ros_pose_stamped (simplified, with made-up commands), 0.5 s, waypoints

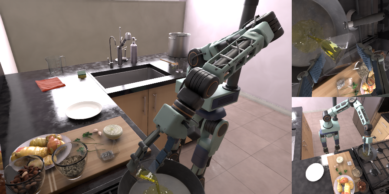R 578 353 147, 59 -5 -80, 81 7 59, 81. Camera 780 692 562, -46 -77 -45, -86 51 1
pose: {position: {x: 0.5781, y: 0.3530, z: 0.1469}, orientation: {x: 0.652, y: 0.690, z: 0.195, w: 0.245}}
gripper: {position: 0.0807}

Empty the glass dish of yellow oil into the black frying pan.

pose: {position: {x: 0.5748, y: 0.3651, z: 0.1552}, orientation: {x: 0.551, y: 0.731, z: 0.195, w: 0.353}}
gripper: {position: 0.0640}
